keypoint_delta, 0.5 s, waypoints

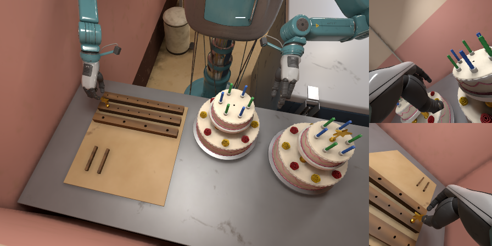R -331 707 489, 0 100 0, -29 0 -96, 7, tips 15 31 124, 15 63 126, 7 43 74. L 300 607 399, -13 88 -45, 6 46 88, 38, tips 15 -11 124, 15 -83 126, 6 -44 74. Base. Camera 842, 0 89 45, 100 0 0

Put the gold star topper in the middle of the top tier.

R500537500497501494501500508t500504500i501492500m500500500 L500500500500502504500498496t500500500i500500500m500500499 B500500500
